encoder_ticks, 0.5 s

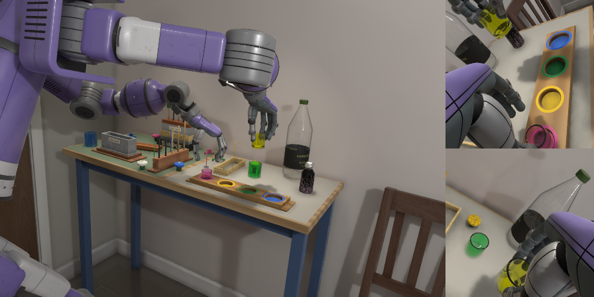R joints 109 70 -88 106 -124 58 -129, 560 -324 174, 0 -1 -100, 100 -9 0, 33, tips 16 22 124, 21 71 126, 4 70 125, -12 64 122. L joints 78 -2 -64 82 32 -69 18, 500 -185 86, 0 0 -100, -64 77 0, 45, tips 15 -16 124, 21 -77 125, 4 -77 125, -12 -77 122. Torso joints 393. Base. Camera -348 -807 418, 80 54 -27, 57 -82 7
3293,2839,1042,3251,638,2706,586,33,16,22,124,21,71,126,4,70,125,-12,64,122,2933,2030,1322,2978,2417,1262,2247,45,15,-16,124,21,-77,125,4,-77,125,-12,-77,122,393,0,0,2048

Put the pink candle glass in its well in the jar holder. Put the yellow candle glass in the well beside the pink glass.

3260,2845,1031,3280,604,2668,598,18,16,38,121,21,61,124,5,63,123,-12,64,122,2948,2048,1347,2956,2433,1268,2233,27,15,-27,124,21,-67,125,4,-66,125,-12,-67,122,393,0,0,2048
